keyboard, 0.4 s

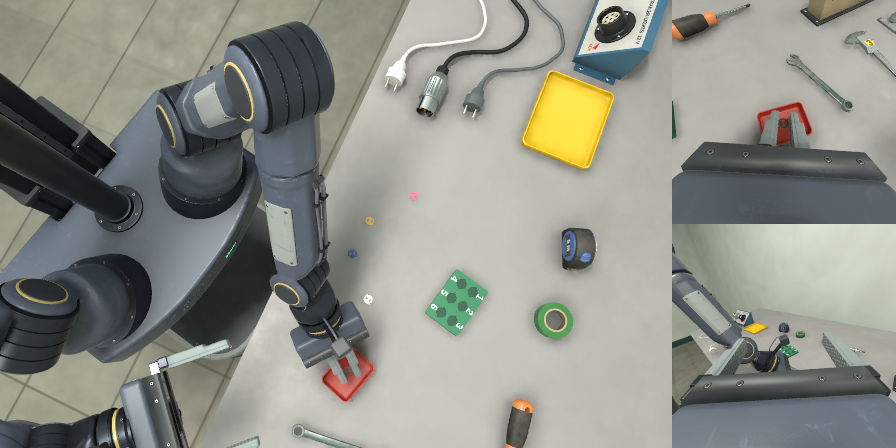R -127 652 -69, 94 7 33, 33 3 -94, 110. L 16 891 -57, 32 70 -64, -89 0 -45, 15. Camera 937, -1 98 22, 100 1 0

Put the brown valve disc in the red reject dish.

L> a1 f16 s4 x3
